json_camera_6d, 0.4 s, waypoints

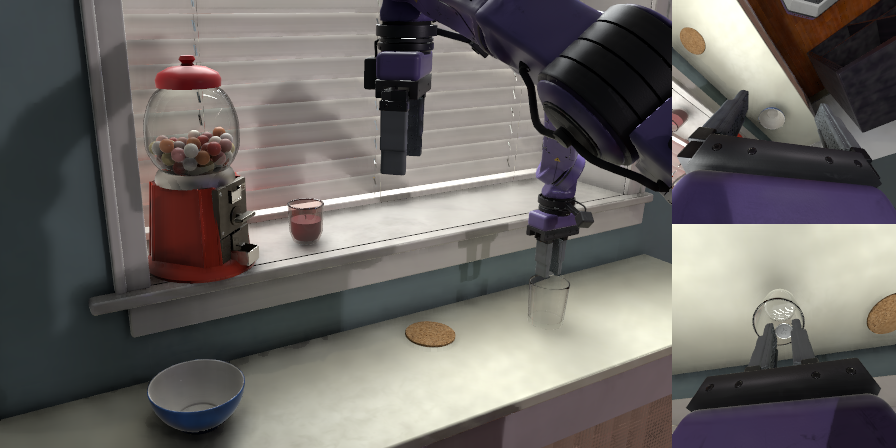R 430 90 1302, 0 95 32, -88 15 -45, 23. L 81 -84 783, 0 95 32, -29 31 -91, 94. Camera 1273, 0 -95 -32
{"right": {"position": [0.430, 0.090, 1.302], "rotation": [0.473, 0.280, -0.835, -0.881, 0.148, -0.450], "gripper": 0.023}, "left": {"position": [0.081, -0.084, 0.783], "rotation": [0.957, 0.092, -0.275, -0.290, 0.306, -0.907], "gripper": 0.094}}

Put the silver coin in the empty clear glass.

{"right": {"position": [0.436, 0.132, 1.320], "rotation": [0.473, 0.280, -0.835, -0.881, 0.152, -0.448], "gripper": 0.020}, "left": {"position": [0.080, -0.084, 0.783], "rotation": [0.957, 0.092, -0.275, -0.290, 0.306, -0.907], "gripper": 0.094}}
